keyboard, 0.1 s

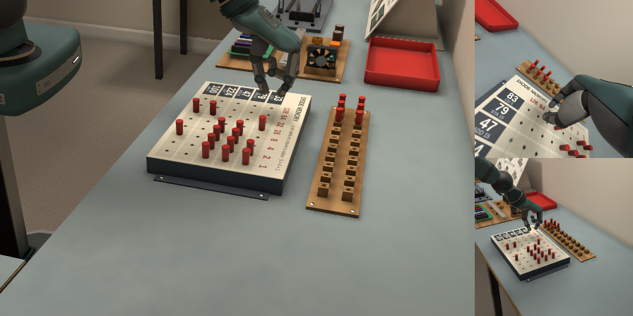R 74 366 852, -1 100 0, 95 1 -32, 4, tips 16 33 124, 16 61 125, 7 44 68. Camera 447, 2 51 86, 100 -4 0

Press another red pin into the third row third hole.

> d22 q1 index -1 1 0
